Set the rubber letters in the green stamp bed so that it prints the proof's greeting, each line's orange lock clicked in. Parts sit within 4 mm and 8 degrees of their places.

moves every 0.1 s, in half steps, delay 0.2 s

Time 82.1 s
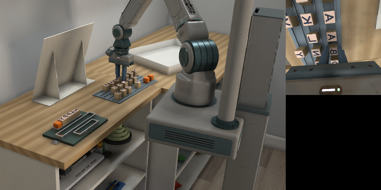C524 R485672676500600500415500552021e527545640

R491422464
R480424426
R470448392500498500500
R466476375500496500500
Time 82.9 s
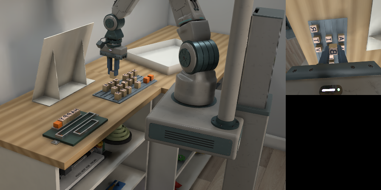C524 R477655645500600501413499550021e526528620

R465500368498496501500
R464500366500496500500
R464500366
R464502372500498500500
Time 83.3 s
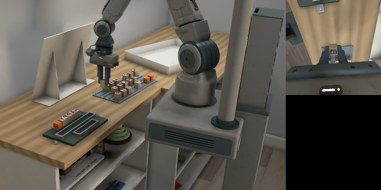C524 R469655617499600500412499548021e520524607

R468508383498496501500
R472518398
R481528430
R489530462
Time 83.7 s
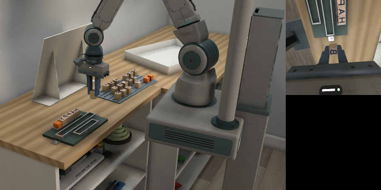C524 R462656591499600500411499546021e512524595

R496520485
hold
hold
hold
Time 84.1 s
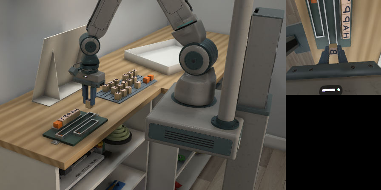C524 R460661583499600500411499546021e505527591

R501512502
R504526502502498499500
R503532503
R503532503500500500500
R503528503
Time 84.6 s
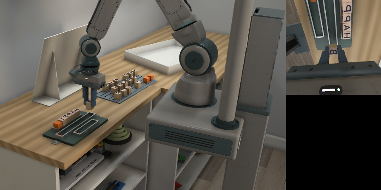C524 R460663583499600500411499545021e503528591

R503526503
R501520502
R501516502
hold
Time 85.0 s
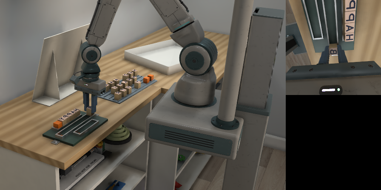C524 R460670584499600500411499545021e498532591

hold
R500500500
hold
hold
hold
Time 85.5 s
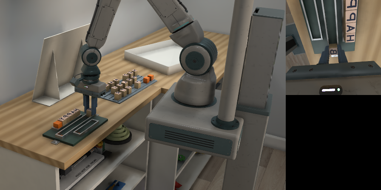C524 R460671584499600500411499545021e497533591

R500500500500500500513
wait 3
R500498500
R500478500
R501452504
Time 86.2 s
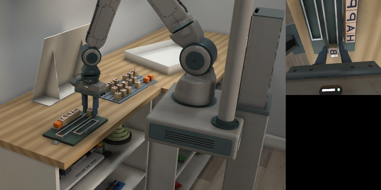C524 R460671584499600500411499545034e497533591

R511436532
R522436570500502500500
R533456602500504500500
R537478617499504498500
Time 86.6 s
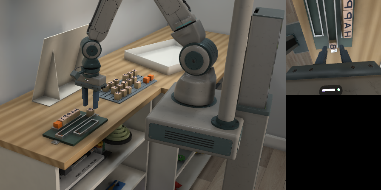C524 R461663586499600500411499545034e504528592

R540494623499504498500
R540498626502504499500
R540500626502504499500
R539502621500504500500
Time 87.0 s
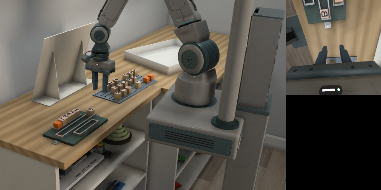C524 R469657610500600500412500548034e516524604

R535512611500506500500
R531522594
R520532564
R511536535
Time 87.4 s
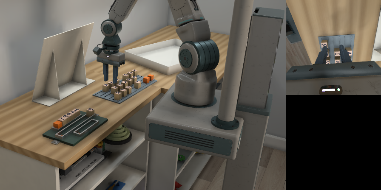C524 R477657635500600500414500551034e523527616

R503524513
R500510503
hold
hold
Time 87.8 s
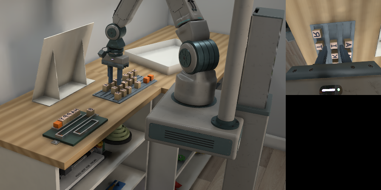C524 R480664645500600500414500551034e523532623

R499514498500502500500
R500528497
R500534497502502499500
R500532500
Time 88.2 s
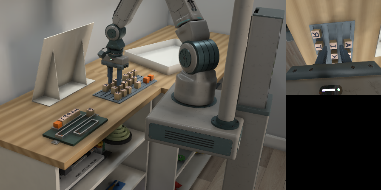C524 R480665645500600500414500552034e522532623

R500524500
R501514502501500502479
hold
hold
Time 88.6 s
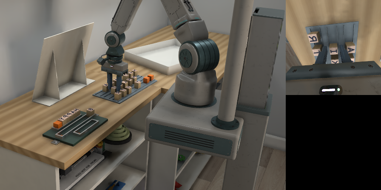C524 R480672644501600501415500552034e517536625

hold
R500496500
R500474500
R498448494500500500490
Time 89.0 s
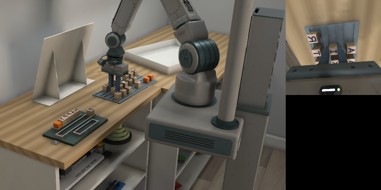C524 R480672644500600501415499552021e517536625

R491428474
R483424449497498500500
R471444418
R466470396500496500500
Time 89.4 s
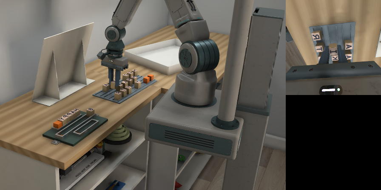C524 R479663642500600502415499552021e522530620

R461492384500496500500
R460498383500496500500
R461500384498496501500
R460500383498496501500
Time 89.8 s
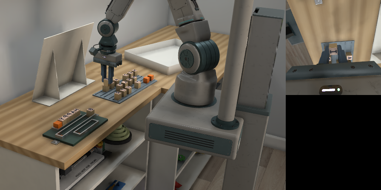C524 R472655622499600501413499550021e521524608

R460502383498496501500
R461504387499496498500
R467512400499496498500
R472520419
